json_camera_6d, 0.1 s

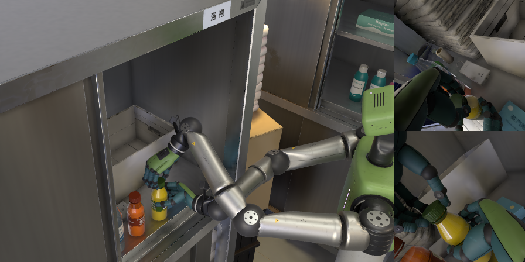R -132 225 1457, -97 23 3, -11 -58 81, 44, tips 15 14 125, 21 72 125, 5 74 125, -13 76 122, -28 71 109. L -128 164 1421, -3 82 58, 92 -20 34, 23, tips 19 -29 124, 21 -64 125, 3 -69 125, -13 -61 121, -28 -65 109. Camera 2151, 3 -82 -58
{"right": {"position": [-0.132, 0.225, 1.457], "rotation": [-0.207, -0.779, -0.592, -0.110, -0.583, 0.805], "gripper": 0.044, "thumb": [0.015, 0.014, 0.125], "index": [0.021, 0.072, 0.125], "middle": [0.005, 0.074, 0.125], "ring": [-0.013, 0.076, 0.122], "little": [-0.028, 0.071, 0.109]}, "left": {"position": [-0.128, 0.164, 1.421], "rotation": [-0.395, -0.542, 0.741, 0.918, -0.203, 0.341], "gripper": 0.023, "thumb": [0.019, -0.029, 0.124], "index": [0.021, -0.064, 0.125], "middle": [0.003, -0.069, 0.125], "ring": [-0.013, -0.061, 0.121], "little": [-0.028, -0.065, 0.109]}}

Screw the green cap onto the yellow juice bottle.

{"right": {"position": [-0.132, 0.225, 1.457], "rotation": [-0.206, -0.780, -0.591, -0.119, -0.579, 0.806], "gripper": 0.044, "thumb": [0.015, 0.013, 0.125], "index": [0.021, 0.073, 0.125], "middle": [0.005, 0.075, 0.125], "ring": [-0.013, 0.077, 0.122], "little": [-0.028, 0.072, 0.109]}, "left": {"position": [-0.128, 0.165, 1.421], "rotation": [-0.387, -0.543, 0.745, 0.921, -0.197, 0.335], "gripper": 0.023, "thumb": [0.019, -0.028, 0.124], "index": [0.021, -0.065, 0.125], "middle": [0.003, -0.070, 0.125], "ring": [-0.013, -0.062, 0.121], "little": [-0.028, -0.066, 0.109]}}
